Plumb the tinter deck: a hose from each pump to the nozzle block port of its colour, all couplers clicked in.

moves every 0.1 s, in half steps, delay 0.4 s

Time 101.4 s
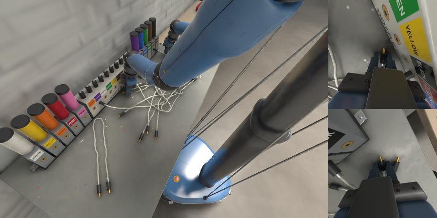C552 R516664507483596520577500563024e565580431 L455664406476597500459490590024e508576344

R500500500500500500476 L500500500498500500476
hold
L500500500500500500500
hold
hold
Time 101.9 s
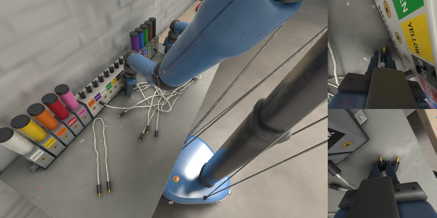C552 R516664507483596520577500563024e565580431 L456664407478597499458491590024e508575344

hold
hold
hold
R502488500 L496490486498502500500
R502470498 L492478471496504501500
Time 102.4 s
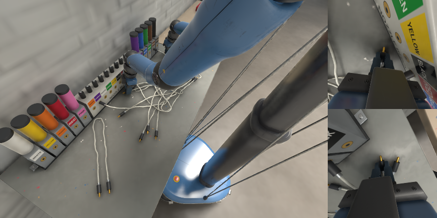C552 R515664507483596520577500563014e565580431 L456664407478597499458491590014e508575344

R503442494 L484462450492508503500
R505422489500496500500 L475448431488514503500
R495418491500480500500 L472440421491520505500
R481430494500462500500 L469440417493524505500
R466468500500448500500 L465448416493530505500
R456506506500446500500 L461458414493536505500
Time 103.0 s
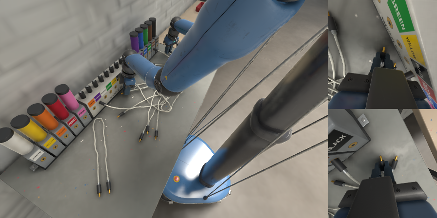C552 R516655507483596520577500564014e567583427 L453658399476597496463494593014e511581335

R463532509500464500500 L456470411495540507500
R477538509 L456482409499544506500
R489526505 L458494407499548504500
R494510501 L458500405499550504500
L456508409499548504500
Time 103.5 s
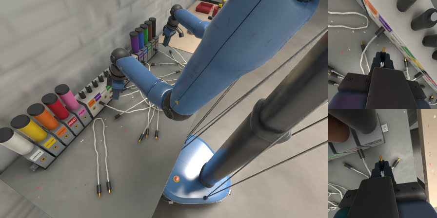C552 R509646506476596513547500588014e564580432 L444643375471596498490499600014e518587318

L454518419499546504500
L458534451498532502500
L466544484498514502500
L480534501
L492516503
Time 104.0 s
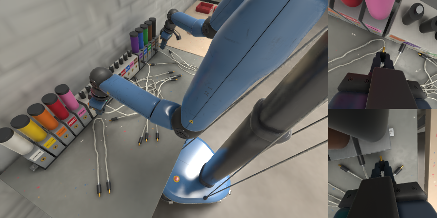C552 R506651507476596512545500589014e562579434 L432643350470595512534499594014e522588309

hold
R502498500 L500498498500502500500
hold
hold
R490500503 L489500505497500494500
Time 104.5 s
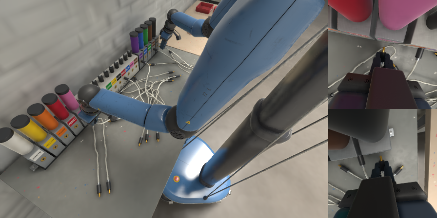C552 R506651508476596512545500589014e562579434 L426652347470594514544500590014e518588309

R481500508 L479498511495500491500
R479500511 L477498511
R481498510 L481500508
R481498508 L479498509
R473500513502500502500 L471500514
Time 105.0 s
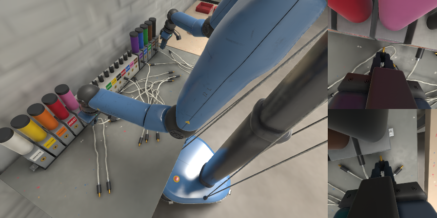C552 R505651508476596512545500589014e560577436 L424651347473595513544500590014e513587311

R452502522503498508500 L454502522503502506500
R437502530505498511500 L439502530505502511500
R441502530 L441504530
R447502527 L445502529
R472500516504500503500 L470502516503500506500
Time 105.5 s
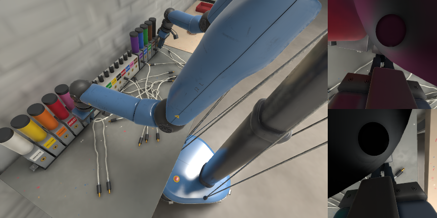C552 R501651510476596512545500589014e556573441 L420651349475596512544500590014e507584314

R496500502502500500500 L496500502502500502500
R507500495500500500500 L506500497
R511500493 L511500493500500502500
hold
L507500495500500500500
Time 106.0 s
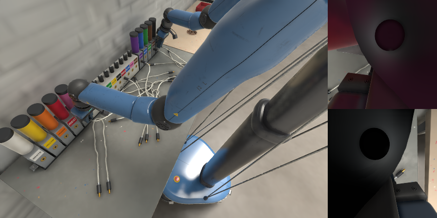C552 R500651511477596512545500589014e556574440 L420651350475596512544501590014e507585314

hold
hold
R507500493500500500510 L509500493500502498510
R509500493
L511500493500500498500
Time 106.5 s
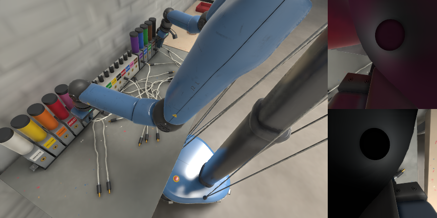C552 R500651511476596512545500589014e558575438 L420651350474596513544500590014e509585313

hold
hold
R502498500
R500498502 L498498502
R502488500 L502486502
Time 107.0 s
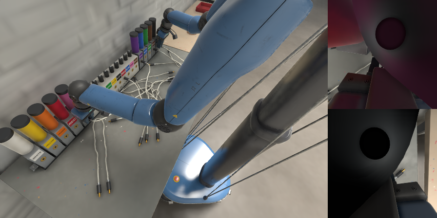C552 R501652510476596512545500589024e558576438 L421651349475596513545500590024e510586313

R505472493 L510468501
R504456469498498498500 L532452512498500496500
R499448442498498496500 L554444531497502494500
R490460421497498494500 L567452550495502493500
R480474408497496494500 L573466563495504489500
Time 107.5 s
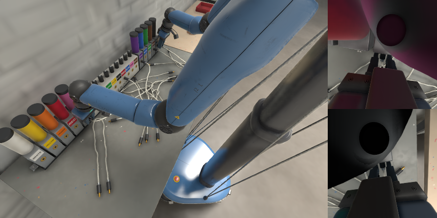C552 R502649510476596512545500589024e560577436 L422649349475596513545500589024e511586312

R476482404497496492500 L573472569494504487500
R474486405495496493500 L572472572494502487500
R474486405495496495500 L570474572495502489500
R476484402495496495500 L569474566495504489500
R478484404497496494500 L557478551497504490500
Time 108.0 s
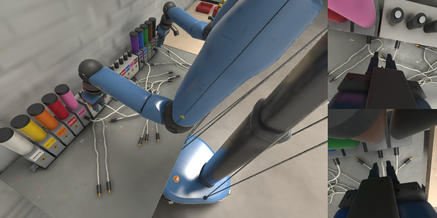C552 R500639490480597510542499591024e563583422 L438636361482598509547500588024e516587315

R476484404497496494500 L539484537497502492500
R476484402495496493500 L521492522
R474484405495496493500 L507498509
R474484408497496494500
R477486414497496494500 L500500500
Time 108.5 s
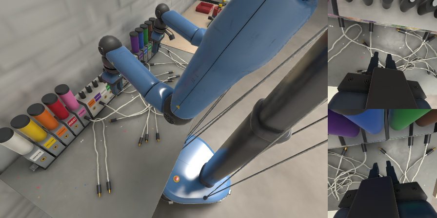C552 R493635464486599507539499592024e565586412 L455630378491600505549500587024e516586321

R483488432
R490490455498498496500
R495494476
R497498490
hold
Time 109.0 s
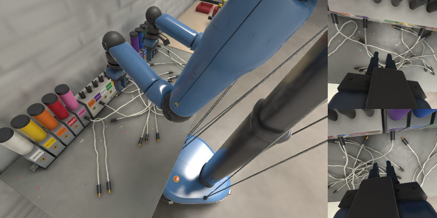C552 R486630439492600504536499593024e564586406 L457629380493600504549500587024e516586321

hold
hold
L495506489500488500500
L489514473500474502500
L478526452501456504500
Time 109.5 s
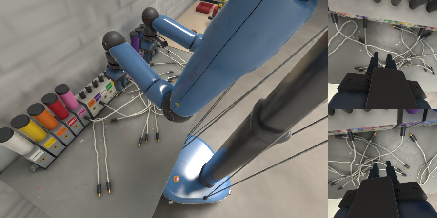C552 R485629434493600503535499594024e563586406 L457629380493600504549500587024e516586321

L470536435502440504500
L465542428502434504500
L465542430501434504500
L473532443499446504500
L481522460498462502500
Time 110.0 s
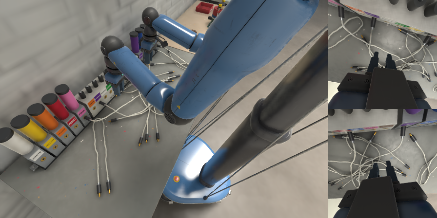C552 R485629434493600503535500594024e563586406 L453634372490600502525500597024e518587317

L489512477498478502500
L495504493498490502500
hold
hold
hold
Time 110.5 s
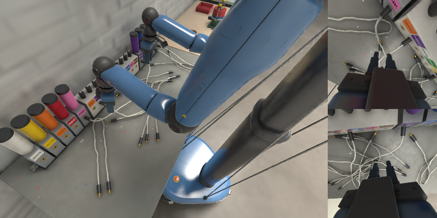C552 R485629434493600503535499594024e563586406 L446643357488599497476500597024e519587313

L505504491
L508512485
L513524478500498502500
L517534474
L512546480500498500500
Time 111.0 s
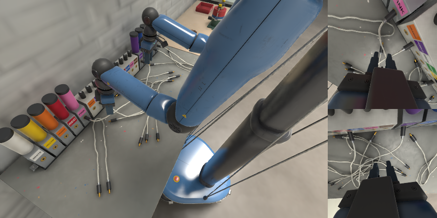C552 R485629434493600503535499594024e563586406 L445643357487599496474500596024e519587313

L503550494
L496544513
L489536528
L489534528
L494534519
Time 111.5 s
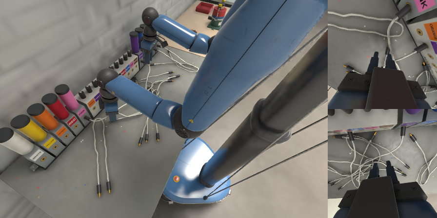C552 R486629434493600503535499594024e563586406 L448653351487599496472500596024e523588310

L499524508
L502514502
hold
hold
L500502500500500500476
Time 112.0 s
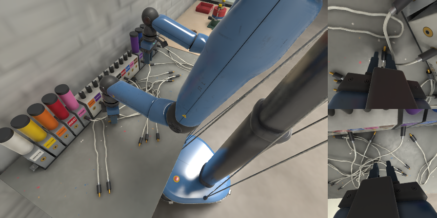C552 R485629434493600503535499594024e563586406 L446663356487599496472500596024e518587314

hold
hold
hold
hold
L500500500
